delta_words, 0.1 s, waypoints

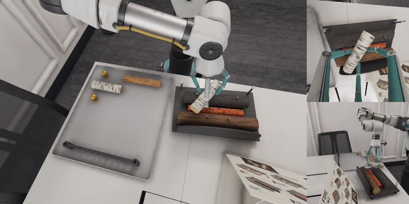R 166 561 309, 15 98 -14, 70 -20 -68, 55, tips 0 -27 201, 33 19 200, -31 20 200. Base. Camera 694, -6 89 46, 100 7 0

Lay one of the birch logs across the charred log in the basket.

R right 82 near 24 ccw 8 close 14t500526493i492480496m508480496 B500499500
